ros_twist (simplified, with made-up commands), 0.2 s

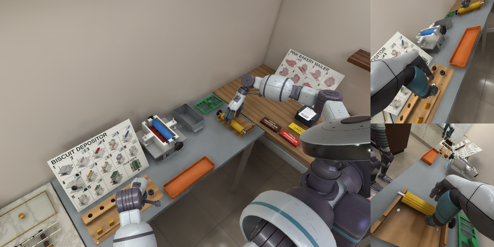R 647 -441 922, 0 0 -100, 0 100 0, 59, tips 21 17 153, 34 98 154, 9 97 154. L 523 332 993, 0 0 -100, -79 61 0, 11, tips 21 -36 153, 23 -80 155, 9 -54 93. Base. Camera 27 564 2052, 50 -47 -73, -66 -75 4

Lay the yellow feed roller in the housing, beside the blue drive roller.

right_twist: {linear: {x: 0.000, y: -0.002, z: -0.086}, angular: {x: -0.01, y: 0.00, z: -0.02}}
right_gripper: {position: 0.052}
right_thumb: {thumb_x: 0.001, thumb_y: 0.011, thumb_z: 0.000}
right_index: {index_x: 0.000, index_y: -0.012, index_z: -0.001}
right_middle: {middle_x: 0.000, middle_y: -0.013, middle_z: 0.001}
left_twist: {linear: {x: 0.000, y: 0.000, z: 0.000}, angular: {x: 0.00, y: 0.00, z: 0.00}}
left_gripper: {position: 0.011}
left_thumb: {thumb_x: 0.000, thumb_y: 0.000, thumb_z: 0.000}
left_index: {index_x: 0.000, index_y: 0.000, index_z: 0.000}
left_middle: {middle_x: 0.000, middle_y: 0.000, middle_z: 0.000}
cmd_vel: {linear: {x: 0.000, y: 0.000}, angular: {z: 0.00}}
